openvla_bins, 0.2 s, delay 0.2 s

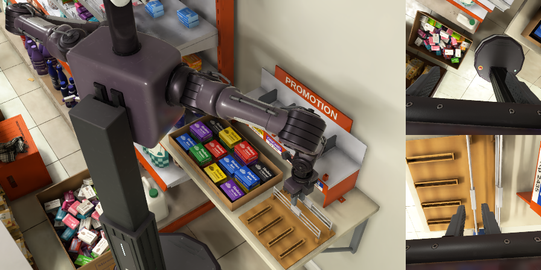R 322 218 1565, 5 69 72, 82 -44 37, 26. L -326 -152 1818, 5 70 72, 86 34 -39, 110. Base. Camera 2240, -5 -70 -72

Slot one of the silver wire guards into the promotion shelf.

129 141 142 128 128 128 61 128 128 128 128 128 128 255 128 128 128
